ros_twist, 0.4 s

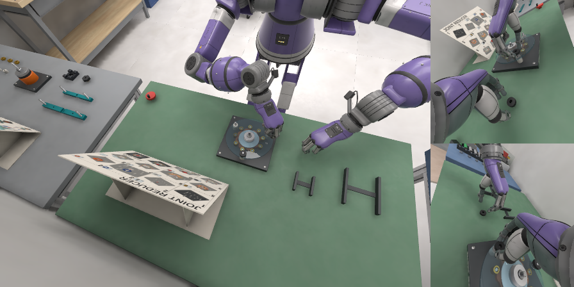R 456 62 67, 0 0 -100, 64 77 0, 17, tips 15 30 124, 24 62 126, 7 61 125, -10 43 55. L 459 225 44, 0 0 -100, -64 77 0, 35, tips 15 -22 124, 24 -72 125, 6 -71 125, -10 -40 66. Base. Camera 877 59 696, -42 -24 -88, -36 93 -8

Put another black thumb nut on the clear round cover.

right_twist: {linear: {x: 0.000, y: 0.000, z: -0.017}, angular: {x: -0.02, y: 0.01, z: -0.86}}
right_gripper: {position: 0.002}
right_thumb: {thumb_x: 0.000, thumb_y: 0.000, thumb_z: 0.000}
right_index: {index_x: 0.000, index_y: 0.000, index_z: 0.000}
right_middle: {middle_x: 0.000, middle_y: 0.000, middle_z: 0.000}
right_ring: {ring_x: 0.000, ring_y: 0.000, ring_z: 0.000}
left_twist: {linear: {x: 0.000, y: 0.000, z: 0.000}, angular: {x: 0.00, y: 0.00, z: 0.00}}
left_gripper: {position: 0.035}
left_thumb: {thumb_x: 0.000, thumb_y: 0.000, thumb_z: 0.000}
left_index: {index_x: 0.000, index_y: 0.000, index_z: 0.000}
left_middle: {middle_x: 0.000, middle_y: 0.000, middle_z: 0.000}
left_ring: {ring_x: 0.000, ring_y: 0.000, ring_z: 0.000}
cmd_vel: {linear: {x: 0.000, y: 0.000}, angular: {z: 0.000}}
